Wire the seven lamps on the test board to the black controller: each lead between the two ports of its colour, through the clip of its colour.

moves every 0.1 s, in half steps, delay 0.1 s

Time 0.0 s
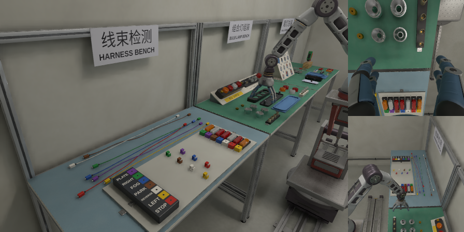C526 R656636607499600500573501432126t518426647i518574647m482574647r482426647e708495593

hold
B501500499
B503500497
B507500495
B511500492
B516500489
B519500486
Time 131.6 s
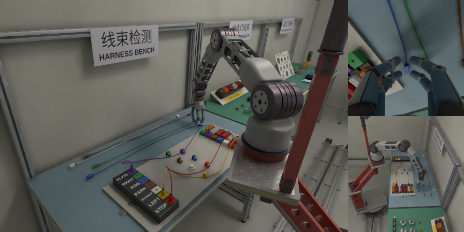C526 R545669583504600501468500595018t519483647i518516646m482517647r482483647e560535523

hold
R500502500
R500512502
R500522502
R500528502500498500500
R500526500
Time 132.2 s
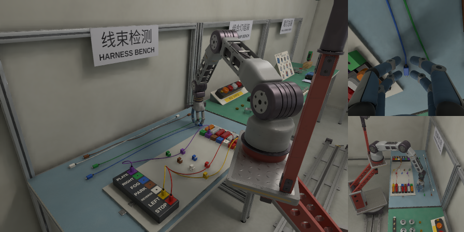C526 R545672583504600501468500595018t519483647i518516646m482517647r482483647e560537524

R500524500
R500520500t500503500i500499501m500498500r500503500
R500514502t500506500i500496501m500495500r500506500
R500510500t500506500i500495500m500495500
Rt500506500i500495500m500494500r500506500
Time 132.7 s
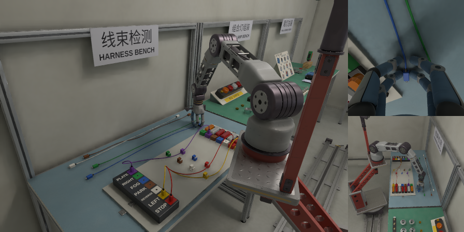C526 R545676583504600502467500594012t519486647i518515647m482514647r482486647e560541525

Rt500506499i500494499m500499499r500501499
Rt500506500i500495500
Rt500506500i500495500m500499499
Rt500505500i500496501
R500508502t500506500i500495500
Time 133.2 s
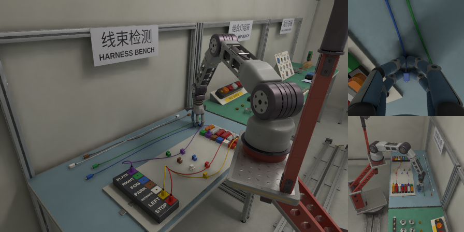C526 R545676583503600501467500594000t519493647i518508647m482514647r482486647e560541525

Rt500507499i500494500
Ri500493499
Rt500512494i500485493m500486495r500513495
Rt500529481i500462473m500463478r500537478
Rt500542465i500448448m500448455r500552455
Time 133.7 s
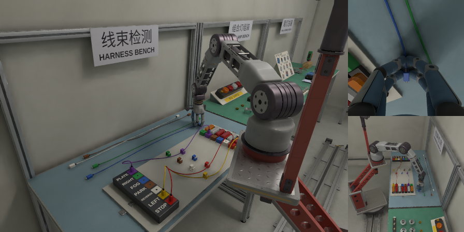C526 R545676583503600501467500594000t519494648i518506648m482513647r482487646e560541525

Rt500545460i500446440m500446447r500554447
Rt500542462i500448442m500447448r500553448
Rm500447449
R506494503500500502500i500448443
R512474510497500506500
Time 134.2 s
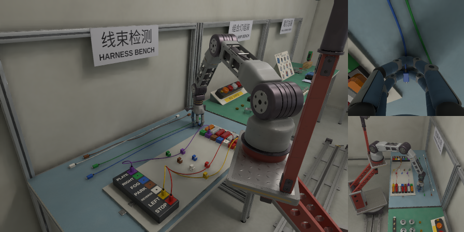C526 R545677583503600501467500594000t519496646i518505646m482511646r482489646e560541525

R519446517495500517500
R523424520491502529500
R525416518485502540500t499542463
R519416517482500548500
R516422513481500554500
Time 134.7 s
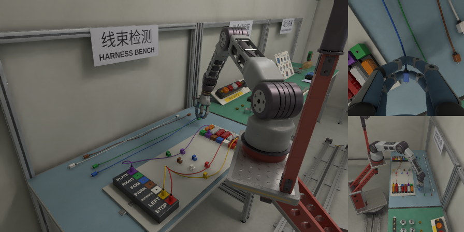C526 R550661587481598493467500595000t518496646i518505646m482511646r482489646e571534525

R517424509482500556500t500542463
R523430496480496556500
R532434481480490556500
R546446453479484551500
R562460423480476545500
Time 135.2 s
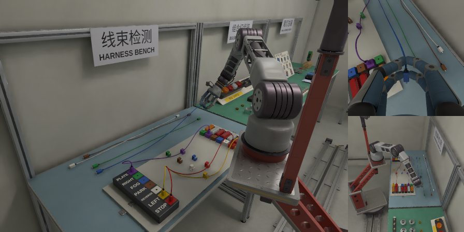C526 R555642585440576476463500593000t518496646i518505646m482511646r482489646e589534527

R570478400482470535500
R574490389483466528500
R575496383484464524500t500541464i500449444m500448450r500553450
R575500381482464521500t500537470i500453454m500452459r500549459
R560520384478468525500t500531476i500458463m500457468r500544467
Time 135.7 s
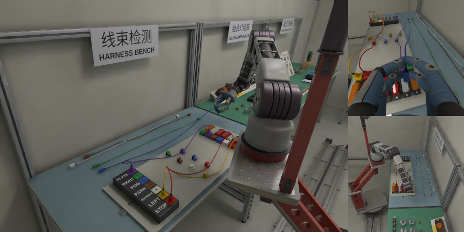C526 R573637558432553449440499580000t518496646i518505646m482511646r482489646e604536526

R538546393471472530500t500526482i500465473m500463477r500538476
R508568414466482533500t500519487i500472481m500470484r500530483
R486574441466490531500t500513492i500481488m500479490r500522490
R478568464474496524500t500506496i500491495m500488495r500512495
R479554478481498517500t500501498i500499499m500495498r500505498
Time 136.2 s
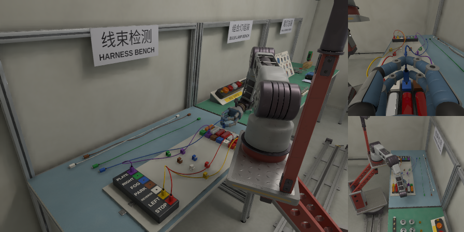C526 R578649536433519429427500569000t518495646i518505646m482512646r482488646e610555530

R486540485486500512500t500500498
R488534490488500510500t500501499i500499499r500506498
R493522493493500507500
Rt500502499
hold
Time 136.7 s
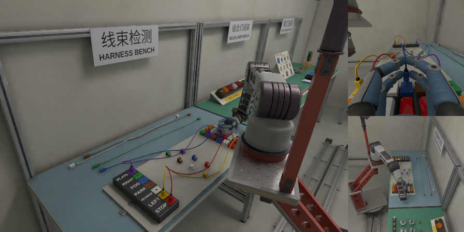C526 R575658533432505427427500568000t518493645i518507646m482513647r482487647e609574531

R500500500t500502499
Ri500498500
R500502500
R502506500i500497499
R502508502t500503499i500497499
R502508502
R500508500
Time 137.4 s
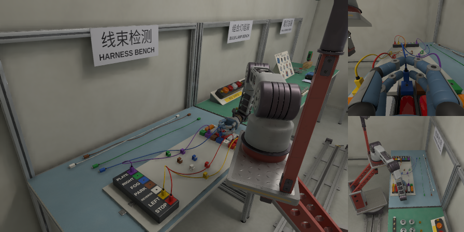C526 R575658533432505427427500568000t518493645i518507646m482513647r482487647e609575531

R500508498
R498508498
R498508498
R498506500
R500504500
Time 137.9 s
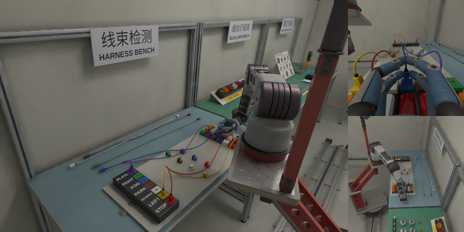C526 R575661533432505427427500568000t518494645i518507646m482513647r482487647e609577531

R500504500
R500504500
R500504500t500501499i500499499m500495498r500506498
Rt500495500i500505501m500497499r500503499
Rt500490501i500510502m500499500r500501500
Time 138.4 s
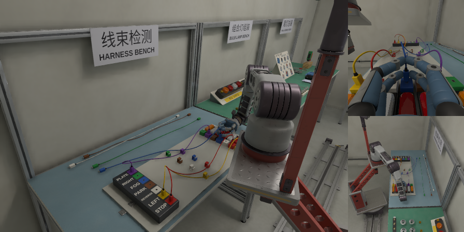C526 R575661533432505427427500568000t518494645i518507646m482513647r482487647e609577531

Ri500509501m500499500
Rt500495501i500505501
Rt500499500i500501500
R502500502t500501500i500499500m500498499r500502499
Rt500498500
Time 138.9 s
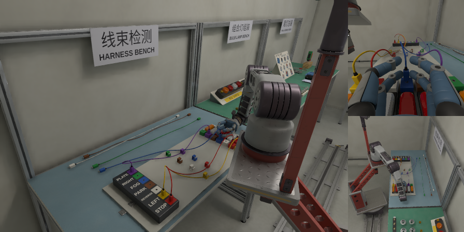C526 R575662533432505427427500568016t518484646i518516647m482514647r482486647e609578531

R502500502t500502500i500496499
Ri500495500
Ri500495500m500499500r500501500
Rt500503501i500495500
Rt500503501i500494500
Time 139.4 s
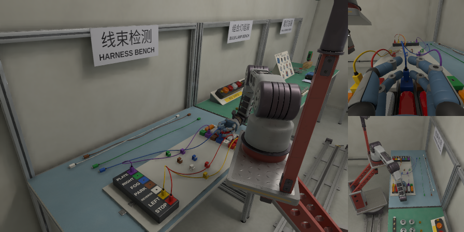C526 R575661533432505427427500568009t518486646i518511647m482514647r482486647e609578531

Rt500504500i500494499
Rt500506499
Rt500506500i500498500
Ri500499500
Rt500501500i500497499m500496499r500504499
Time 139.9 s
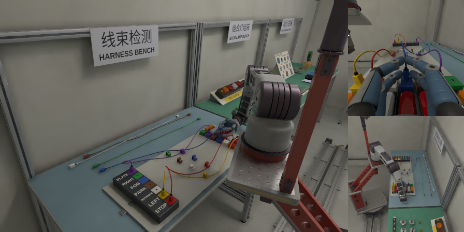C526 R575661533432505427427500568000t518492647i518505647m482514647r482486647e609578531

Rt500502498i500493497m500493497r500507497
hold
Rt500506497i500490496m500490496r500511496
Rt500523486i500467478m500466480r500535480
Rt500536473i500453455m500450459r500551458
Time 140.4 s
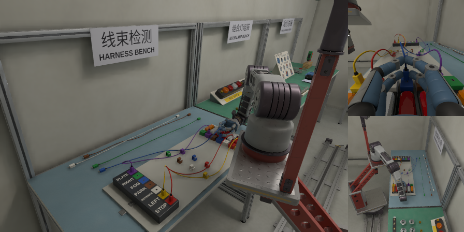C526 R575661533432505427427500568000t518492646i518504646m482513647r482487647e609578531

Rt500541465i500449443m500445447r500555446
Rt500540466
Rt500539467r500554447
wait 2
R500502502
R502506502
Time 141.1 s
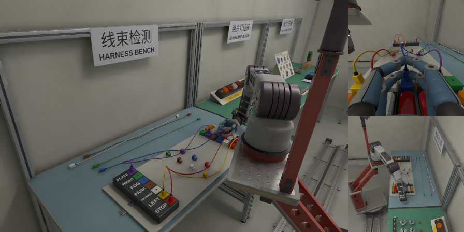C526 R575661533432505427427500568000t519495645i518503646m482511646r482489646e609578531

R502508502
R502508500
hold
hold
R500506500
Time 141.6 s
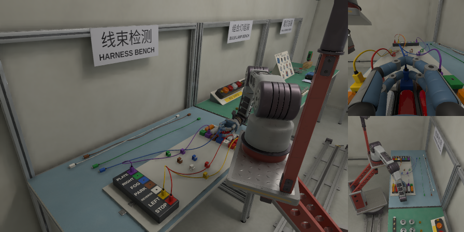C526 R575662534432505427427500568000t519495645i518503646m482511646r482489646e609579530

R498504500
R498502500
R498500500
hold
R498502498
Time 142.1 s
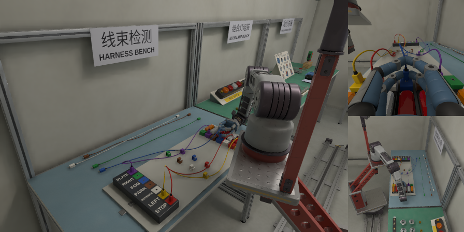C526 R575662533432505427427500568000t519495645i518503646m482511646r482489646e609579531

R500502498
R502502498
hold
R502502498
R504502501m500446448
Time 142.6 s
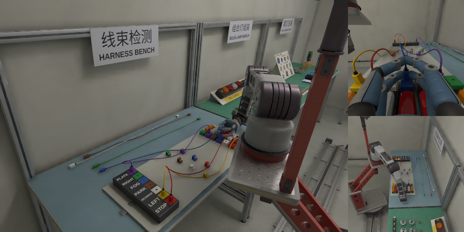C526 R575662533432505427427500568000t519495645i518503646m482511646r482489646e609578530

hold
R502502502
hold
R500502502
hold
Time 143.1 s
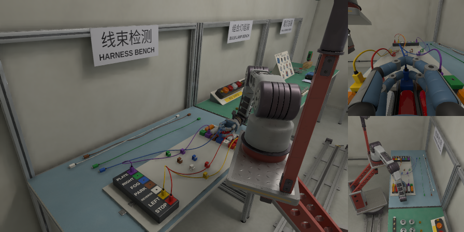C526 R575662533432505427427500568000t519495645i518503646m482511646r482489646e609579530

R500504502
R500508500
R500514500
R500516500
R502518500r500554448
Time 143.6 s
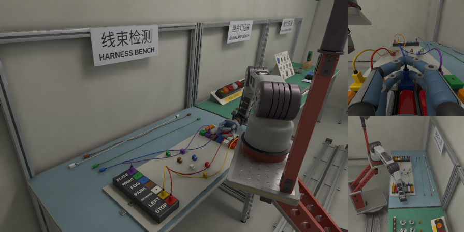C526 R575663534432505427427500568000t519495645i518503646m482511646r482489646e609580530

R500516500
hold
hold
hold
R502504500t500538468i500449444
R502502500t500531478i500456460m500453463r500547463
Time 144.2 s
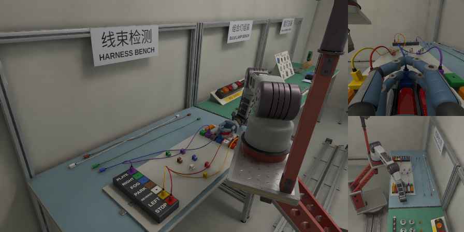C526 R575664534432505427427500568000t519495645i518503646m482511646r482489646e609581530

R502502500t500510493i500481487m500476487r500524487
R502500502502500498500t500492501i500508499m500500499r500500499
R507492507507500493500t500490502i500513501m500504501r500495501
R514480515514500488500t500495502i500511502m500501500r500499500
R521458522524498478500t500495501i500509501m500503500r500497500
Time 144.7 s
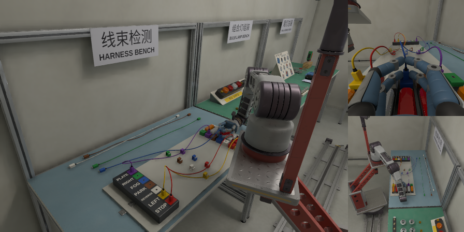C526 R575664534432507427427500568003t519489645i518508645m482514646r482486646e609579530

R516440523532492469500t500497500i500504500m500503500r500497500
R500420514538484468500r500498500
R478408500540476468500r500499500
R464400488540470470500
R458398483539466474500
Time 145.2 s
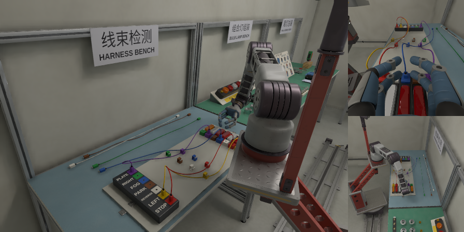C526 R577648538445543429421500561017t519484646i518517646m482517647r482483647e604544529

R453406480538464478500
R445416477538462480500
R438430471537458484500
R430442468534454490500
R424458467530452493500
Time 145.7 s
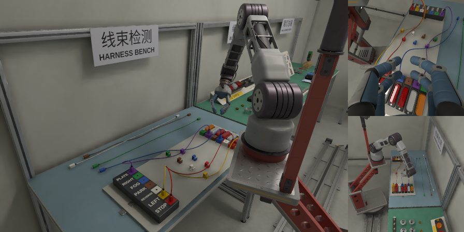C526 R565626532479575437405500532017t519484646i518517646m482517647r482483647e582506512

R419472464525450496500
R413484461522448500500
R410492458520448501500
R408500456518446503500
R408504456517446505500
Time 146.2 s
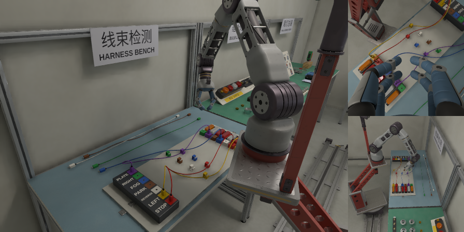C526 R544620523506588453401500487017t519484646i518517646m482517647r482483647e562493495

R408506456515446507500
R408508456515446507500
R408508458515446509500
R408506458512446510500
R410506458512446512500
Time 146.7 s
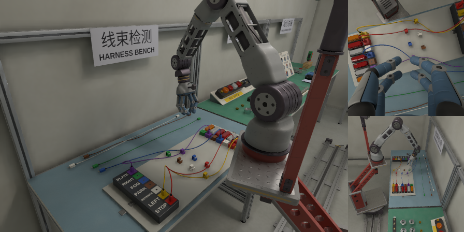C526 R521621512520594473419501442017t519484646i518517646m482517647r482483647e545489482

R410508456510446514500
R410506456509446516500
R408508456508446515500
R408512456508446515500
R406516456506444515500
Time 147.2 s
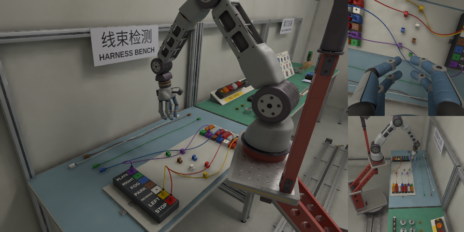C526 R497623501517598492456500410017t519484646i518517646m482517647r482483647e533489470

R402520455503444517500
R399526452501446516500
R395536452500446514500
R391544451498446514500
R389554451498448512500
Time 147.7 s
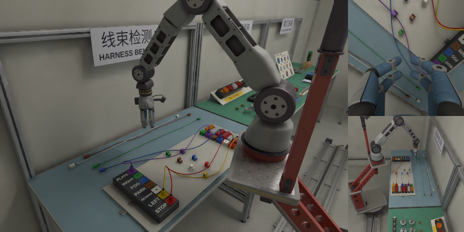C526 R471629489506600500504500400017t519484646i518517646m482517647r482483647e521495461

R387562448498450510500
R389572449497454508500
R395578452497460506500
R400580457497466506500
R409576460499468504500
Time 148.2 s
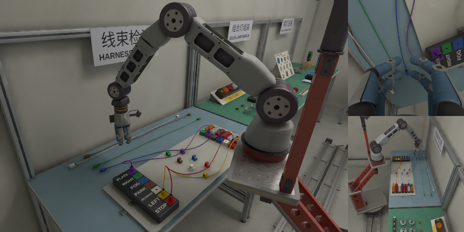C526 R442646476499600499545500411017t519484646i518517646m482517647r482483647e502514456

R432566470499476504500
R453556478500484502500
R473550489500490502500
R483548493500494502500
R492542499
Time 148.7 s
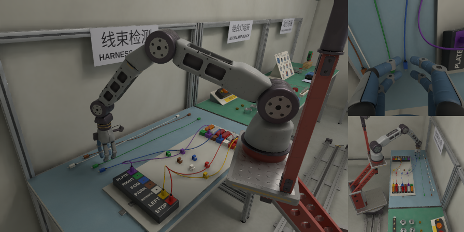C526 R425662469498600498562500422017t519484646i518517646m482517647r482483647e491533453

R496534499
R500520500
hold
hold
hold
